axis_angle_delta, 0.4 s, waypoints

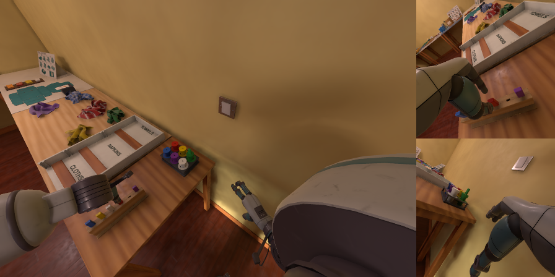R 279 -308 73, 57 -10 -82, 80 -14 58, 119, tips 21 -14 152, 30 130 154, 6 130 154. L 564 176 137, 0 0 -100, -90 -43 0, 14, tips 21 -34 153, 23 -82 155, 9 -54 93. Camera 134 -43 742, 61 -37 -70, -52 -85 0

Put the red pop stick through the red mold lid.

right position: 0.0 0.0 0.0; thumb: 0.0 0.0 0.0; index: 0.0 0.0 0.0; middle: 0.0 0.0 0.0
left position: -0.1 -0.1 -3.7; rotation: 0.44 -0.90 -0.04 0.9; gripper: 0.7; thumb: 0.0 -0.6 0.0; index: 0.0 0.6 0.0; middle: 0.0 0.0 0.0
